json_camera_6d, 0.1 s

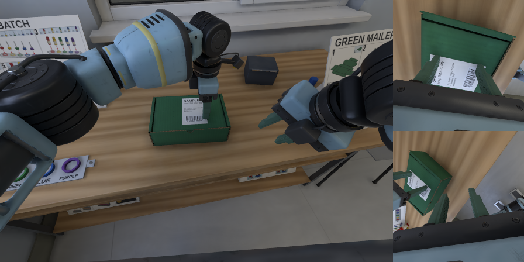R 167 0 357, -21 23 95, 73 68 0, 40. L 25 -80 513, 0 59 81, 8 80 -59, 71. Base. Camera 1205, 0 -62 -79
{"right": {"position": [0.167, 0.000, 0.357], "rotation": [0.646, -0.696, 0.315, 0.733, 0.680, 0.000], "gripper": 0.040}, "left": {"position": [0.025, -0.080, 0.513], "rotation": [0.997, -0.064, 0.053, 0.083, 0.803, -0.591], "gripper": 0.071}, "base": [0.000, 0.000, 0.000]}

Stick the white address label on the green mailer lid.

{"right": {"position": [0.167, 0.000, 0.358], "rotation": [0.646, -0.696, 0.315, 0.733, 0.680, -0.001], "gripper": 0.040}, "left": {"position": [0.025, -0.079, 0.515], "rotation": [0.997, -0.064, 0.053, 0.083, 0.803, -0.591], "gripper": 0.098}, "base": [0.000, 0.000, 0.000]}
